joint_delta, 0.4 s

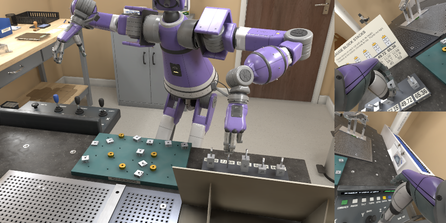R joints 130 96 -74 143 80 -93 61, 350 -332 272, 0 0 -100, 95 -30 0, 96, tips 15 -12 123, 21 106 124, 4 106 125, -13 107 122. L joints 80 96 -66 126 53 -58 62, 423 403 115, -1 0 -100, -95 -32 1, 19, tips 14 -30 124, 23 -65 125, 6 -65 125, -10 -44 55. Torso joints 440. Camera 1225 640 695, -76 -44 -48, -50 87 -1

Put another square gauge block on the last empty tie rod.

L490495492496483509511485t501486496i499507498m500507497r500500500
